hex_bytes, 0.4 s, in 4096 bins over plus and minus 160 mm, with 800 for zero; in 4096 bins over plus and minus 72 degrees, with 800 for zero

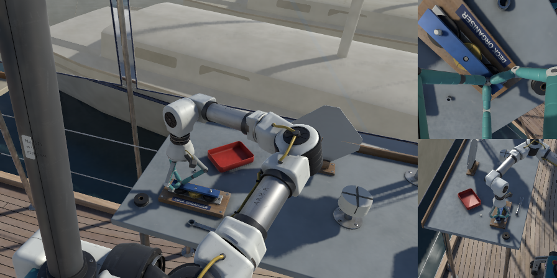R -62 827 806, 0 100 -1, -100 0 -2, 9, tips 0 -10 166, 10 7 167, -10 4 167. Camera 855, 2 61 79, 100 -4 0

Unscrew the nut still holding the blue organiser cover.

8047FC8078017FE2C8FFF80080080080080080081A7F57F5
